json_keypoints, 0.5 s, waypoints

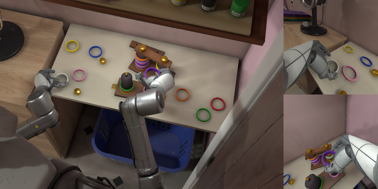R 625 -158 171, 38 58 -72, 82 -57 -3, 37, tips 12 12 134, 17 84 135, 7 47 75, -11 44 66. L 508 219 37, 67 -19 -72, -25 -97 3, 45, tips 12 -9 134, 16 -93 136, 7 -47 80, -11 -44 71. Base. Camera 13 -385 1287, 41 18 -89, 44 -90 2
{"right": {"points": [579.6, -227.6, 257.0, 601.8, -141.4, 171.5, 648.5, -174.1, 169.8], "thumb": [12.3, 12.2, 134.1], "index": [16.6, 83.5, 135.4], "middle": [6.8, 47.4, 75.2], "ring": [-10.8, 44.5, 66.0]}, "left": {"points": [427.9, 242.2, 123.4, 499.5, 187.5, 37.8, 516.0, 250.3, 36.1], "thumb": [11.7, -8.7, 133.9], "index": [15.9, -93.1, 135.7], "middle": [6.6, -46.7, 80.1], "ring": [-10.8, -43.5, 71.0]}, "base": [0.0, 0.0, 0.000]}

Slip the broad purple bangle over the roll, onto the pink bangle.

{"right": {"points": [580.4, -226.9, 204.4, 608.6, -145.0, 118.7, 643.3, -169.2, 117.5], "thumb": [11.3, 16.0, 133.9], "index": [16.1, 80.5, 135.3], "middle": [6.8, 47.4, 75.8], "ring": [-10.8, 44.5, 65.9]}, "left": {"points": [427.9, 242.1, 123.4, 499.5, 187.5, 37.8, 516.0, 250.2, 36.1], "thumb": [11.5, -8.6, 133.9], "index": [15.9, -92.8, 135.7], "middle": [6.6, -46.7, 80.2], "ring": [-10.7, -43.5, 70.6]}, "base": [0.0, 0.1, 0.000]}
